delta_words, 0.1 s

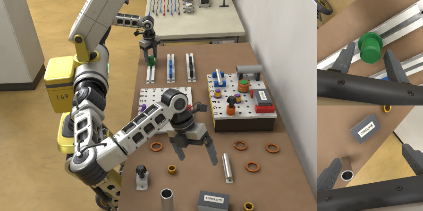R 72 752 700, 30 94 -17, 78 -34 -53, 110. L -100 922 1634, 0 100 0, 72 0 69, 53. Base. Camera 976, -4 61 79, 100 6 0

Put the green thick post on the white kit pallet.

R right 0 L down 13 close 40 B500500500
